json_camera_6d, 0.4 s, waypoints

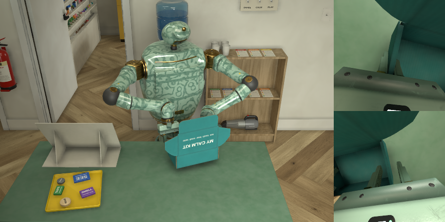R 19 182 1880, 11 96 25, -95 17 -27, 40. L 263 218 1974, 16 98 9, -95 17 -26, 9. Base. Camera 2002, -3 -87 -49
{"right": {"position": [0.019, 0.182, 1.880], "rotation": [0.301, 0.205, -0.931, -0.948, 0.174, -0.267], "gripper": 0.040}, "left": {"position": [0.263, 0.218, 1.974], "rotation": [0.273, 0.044, -0.961, -0.949, 0.175, -0.262], "gripper": 0.009}, "base": [0.000, 0.000, 0.000]}

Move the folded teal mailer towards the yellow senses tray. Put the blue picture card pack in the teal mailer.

{"right": {"position": [0.019, 0.182, 1.880], "rotation": [0.300, 0.205, -0.931, -0.948, 0.176, -0.267], "gripper": 0.040}, "left": {"position": [0.262, 0.219, 1.973], "rotation": [0.270, 0.046, -0.962, -0.950, 0.174, -0.259], "gripper": 0.008}, "base": [-0.025, -0.087, 0.146]}
